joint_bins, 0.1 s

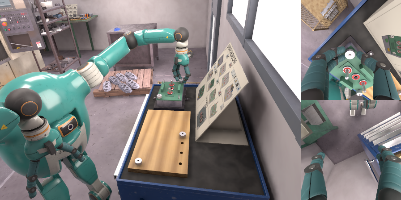R joints 109 68 -55 122 114 -103 -6, 367 -149 1074, 0 0 -100, 0 100 0, 126, tips 0 -75 146, 12 74 147, -12 74 147. L joints 122 119 -98 91 -76 97 -22, 353 592 1040, 0 0 -100, 95 -32 0, 27, tips 0 23 145, 12 -21 146, -12 -21 147. Torso joints 437. Base. Camera 842 -281 1534, -54 66 -52, 80 59 -8

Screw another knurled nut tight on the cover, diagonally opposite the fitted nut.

128 128 128 128 128 128 128 255 128 128 128 128 128 128 128 128 128 136 128 121 128 126 129 170 53 128 128 128 128 128 128 128 128 128 128 128 128 128
